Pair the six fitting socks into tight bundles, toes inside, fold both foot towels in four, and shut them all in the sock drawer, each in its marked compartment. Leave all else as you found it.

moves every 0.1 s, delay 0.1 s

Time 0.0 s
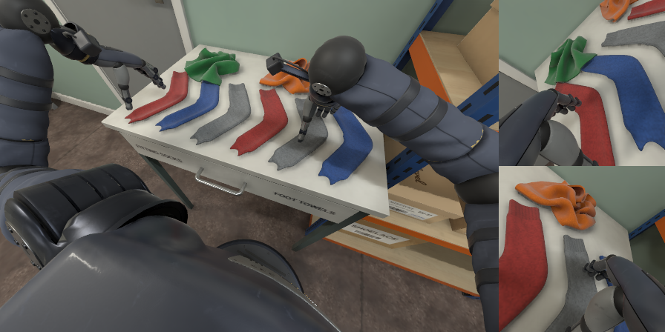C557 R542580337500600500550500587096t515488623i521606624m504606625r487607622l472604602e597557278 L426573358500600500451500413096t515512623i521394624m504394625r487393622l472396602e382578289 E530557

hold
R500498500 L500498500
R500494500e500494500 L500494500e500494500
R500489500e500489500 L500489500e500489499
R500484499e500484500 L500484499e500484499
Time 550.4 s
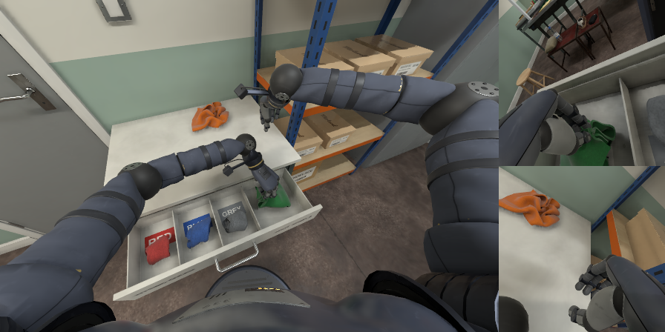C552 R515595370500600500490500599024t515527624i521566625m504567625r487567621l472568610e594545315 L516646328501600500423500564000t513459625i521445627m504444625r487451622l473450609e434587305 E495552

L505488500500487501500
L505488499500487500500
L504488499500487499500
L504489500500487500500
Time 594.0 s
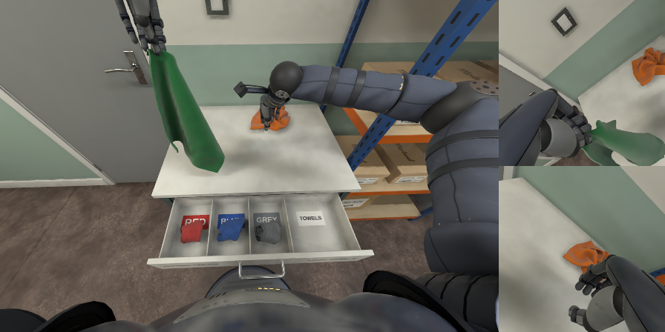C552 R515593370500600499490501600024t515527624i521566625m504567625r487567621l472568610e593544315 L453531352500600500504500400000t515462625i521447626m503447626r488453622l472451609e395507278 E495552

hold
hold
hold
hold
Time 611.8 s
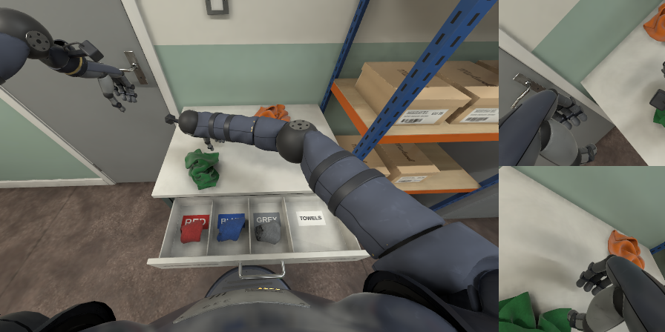C552 R464626377501600503534497594037t515521624i521572625m504573625r488573622l472575609e528566317 L406573368500600500486500401037t515479624i521428626m504427626r488427622l472425609e374538270 E495552

R500504500
R500509500
R500511499
R500511499499500499500
R499511497
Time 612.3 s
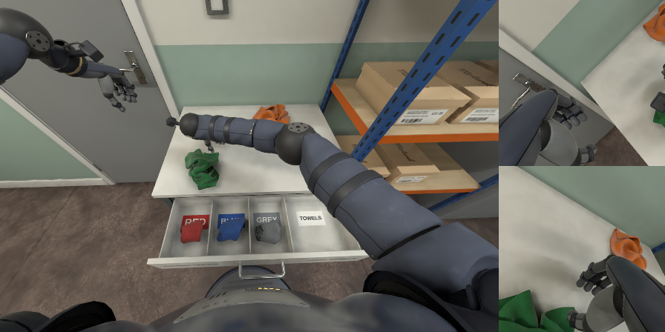C552 R464630377502600503534497594037t515521624i521572625m504573625r488573622l472575609e527568316 L406573368500600500486500401037t515479624i521428626m504427626r488427622l472425609e374538270 E495552

R498511495500500500500
R498508494
R498504493
R499502495
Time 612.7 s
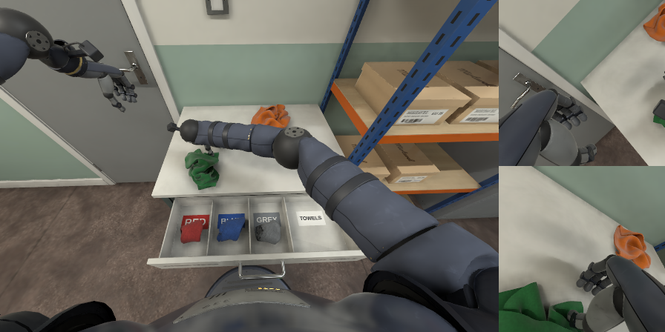C552 R464633375502600503534497594037t515521624i521572625m504573625r488573622l472575609e527570316 L406573368500600500486500401037t515479624i521428626m504427626r488427622l472425609e374538270 E495552

hold
hold
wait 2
R500502500
R500504500
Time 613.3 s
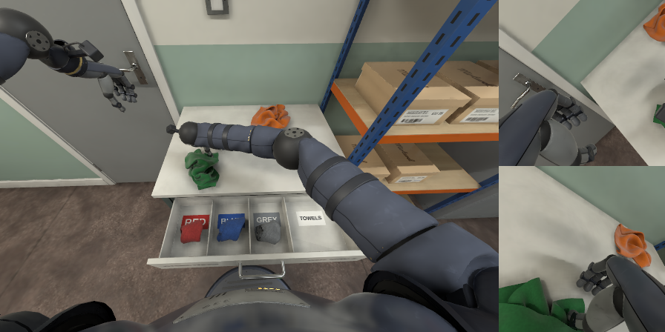C552 R463634374502600503534497594037t515521624i521572625m504573625r488573622l472575609e527570316 L406573368500600500486500401037t515479624i521428626m504427626r488427622l472425609e374538270 E495552

R500504500
R501504500
hold
hold
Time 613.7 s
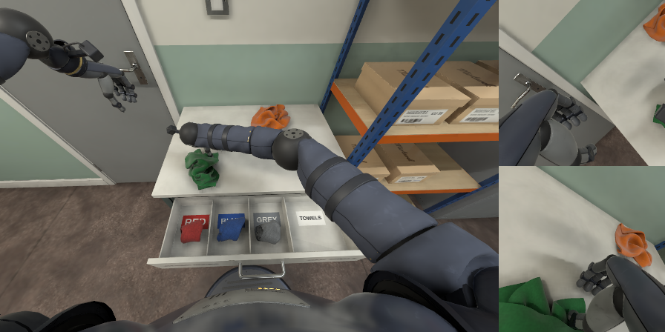C552 R463635374501600502534497594037t515521624i521572625m504573625r488573622l472575609e526570316 L406573368500600500486500401037t515479624i521428626m504427626r488427622l472425609e374538270 E495552

Rt500500501
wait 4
Rt500506500i500496500m500496500r500495500l500495500
hold
R500504499i500496500m500496500r500495500l500495500
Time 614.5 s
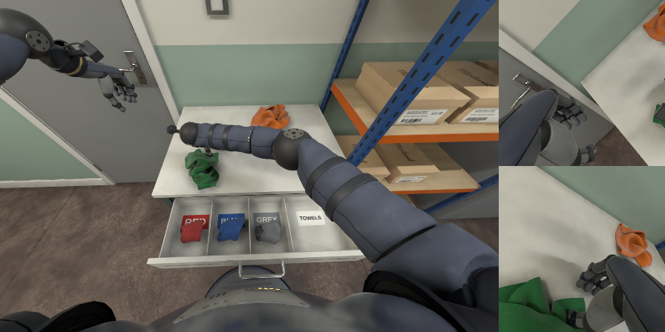C552 R463634374501600502534498594031t515524625i521569625m504570625r488570622l472571609e526570316 L406573368500600500486500401037t515479624i521428626m504427626r488427622l472425609e374538271 E495552

Rt500506499i500496500m500496500r500495500l500495500
Rt501506499i500496500m500496500r500495500l500495500
R501504500501500499500t501505500i500496500m500496500r500495500l500495500
R501504499i500496500m500496500r500495500l500494500
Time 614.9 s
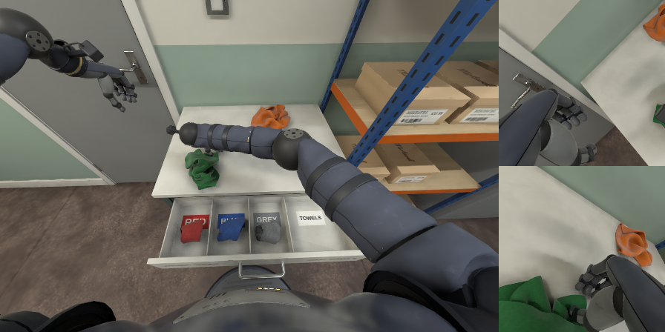C552 R463635374502600503534497594021t514529624i521564625m504565625r488564622l472565609e526570316 L406573368500600500486500401037t515479624i521428626m504427626r488427622l472425609e374538270 E495552

R500503499501500500500t501503500i500496500m500496500r500495500l500494500
Rt500504500i500496500m500496500r500495500l501494500
R501504500t500504500i500496500m500496500r500495500l501494500
Rt501504500i500496500m500496500r500495500l500494500
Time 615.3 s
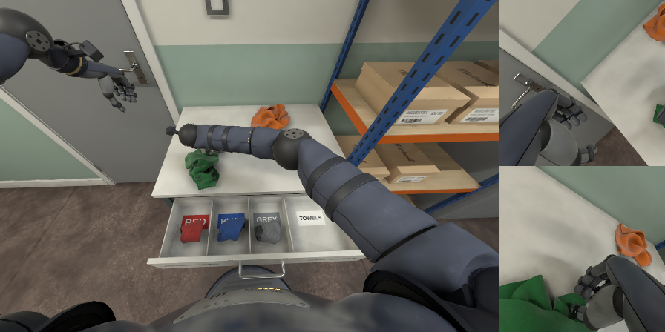C552 R463634373501600503534497594012t514532624i521559625m504560625r488557622l473557609e527570316 L406573368500600500486500401037t515479624i521428626m504427626r488427622l472425609e374538270 E495552

R501503500501500499500t501505500i500496500m500496500r500495500l500495500
Rt500505500i500495500m500496500r500495500l500494500
R500504499t500505500i500495500m500495500r500495500l500495500
Rt500505500i500495500m500495500r500494500
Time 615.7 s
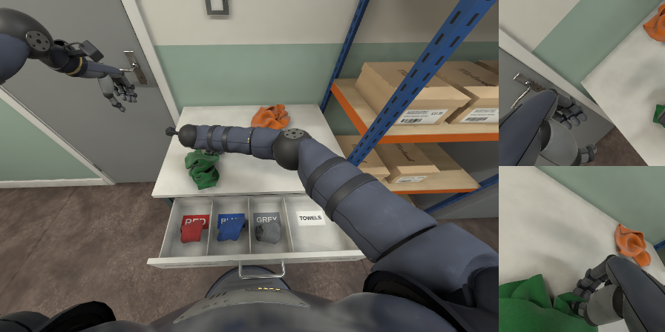C552 R463634373502600504534496594003t515537624i521555626m504555625r488551622l472550610e527570316 L406573368500600500486500401037t515479624i521428626m504427626r488427622l472425609e374538270 E495552

Rt500505500i500494499m500495500
Rt500501500i500493499m500494500
R501504500i500493498m500493499
Rt501510497i499495498m500496497
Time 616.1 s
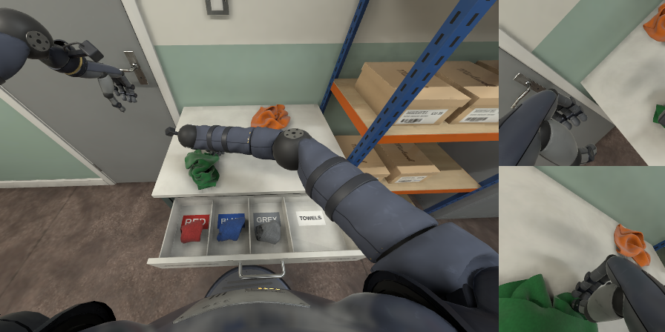C552 R463634373502600504534495594000t515537625i522551626m504552627r488547622l472549609e527570316 L406573368500600500486500401037t515479624i521428626m504427626r488427622l472425609e374538270 E495552

R500504499t502524491i498488495m501493495
Rt504536483i498482492m501490494
Rt505539480i498479490m501488494
hold
Rm501486492
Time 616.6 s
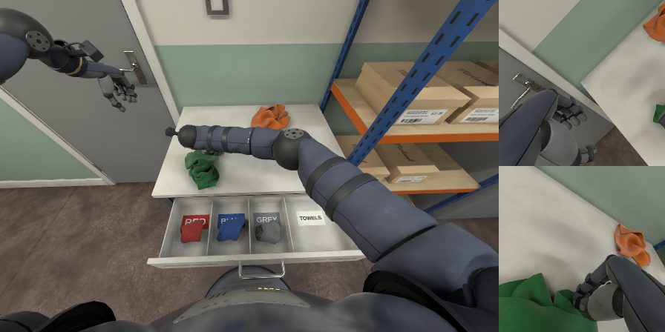C552 R463635373502600504534495594000t515544624i520548625m504555627r488546622l472549609e527570316 L406573368500600500486500401037t515479624i521428626m504427626r488427622l472425609e374538270 E495552

hold
R501502501m501485492
R501499502499499500500
R501495503499498501500
R501491504498498501500
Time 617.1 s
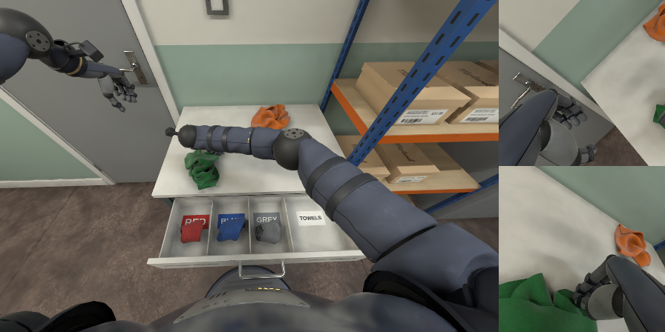C552 R463634373502600503533496594000t513545623i521549625m501555627r488546622l472549609e528570316 L406573368500600500486500401037t515479624i521428626m504427626r488427622l472425609e374538270 E495552

R501489504498498501500i498481490
R501488504
R501488504
R502488504i497482491
